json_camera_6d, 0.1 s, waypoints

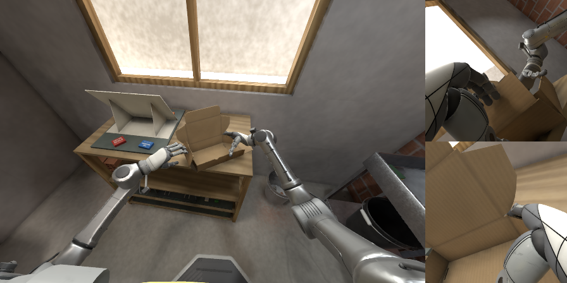R 55 20 778, -86 50 12, -21 -54 81, 104, tips 6 -39 115, 24 134 119, 7 134 120, -11 134 117. L -154 77 681, 55 5 83, -57 75 33, 64, tips 12 -11 134, 24 -91 135, 6 -90 135, -12 -91 132. Base. Head 3 45. Camera 1396, 0 -71 -71
{"right": {"position": [0.055, 0.020, 0.778], "rotation": [-0.468, -0.675, -0.571, -0.206, -0.545, 0.813], "gripper": 0.104, "thumb": [0.006, -0.039, 0.115], "index": [0.024, 0.134, 0.119], "middle": [0.007, 0.134, 0.120], "ring": [-0.011, 0.134, 0.117]}, "left": {"position": [-0.154, 0.077, 0.681], "rotation": [0.608, 0.657, -0.445, -0.570, 0.752, 0.332], "gripper": 0.064, "thumb": [0.012, -0.011, 0.134], "index": [0.024, -0.091, 0.135], "middle": [0.006, -0.090, 0.135], "ring": [-0.012, -0.091, 0.132]}, "base": [0.000, 0.000, 0.000], "head": [0.058, 0.781]}

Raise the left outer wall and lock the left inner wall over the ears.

{"right": {"position": [0.054, 0.024, 0.781], "rotation": [-0.458, -0.665, -0.590, -0.210, -0.564, 0.798], "gripper": 0.104, "thumb": [0.005, -0.033, 0.119], "index": [0.025, 0.133, 0.119], "middle": [0.007, 0.134, 0.120], "ring": [-0.011, 0.134, 0.117]}, "left": {"position": [-0.152, 0.076, 0.682], "rotation": [0.608, 0.657, -0.446, -0.570, 0.752, 0.331], "gripper": 0.064, "thumb": [0.012, -0.011, 0.134], "index": [0.025, -0.093, 0.135], "middle": [0.006, -0.090, 0.135], "ring": [-0.012, -0.091, 0.132]}, "base": [0.000, 0.000, 0.000], "head": [0.052, 0.781]}
